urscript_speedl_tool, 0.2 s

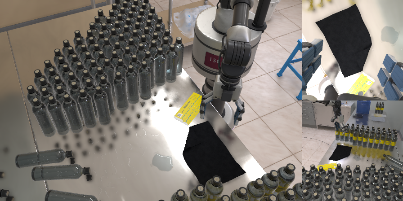R 229 858 673, -8 98 -17, -98 -4 22, 105. Camera 2032, -1 75 66, 100 1 0

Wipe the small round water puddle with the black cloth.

speedl(in_tool([-0.034, -0.002, 0.135, -0.20, 0.20, 0.61]), a=5)
rq_move(31)
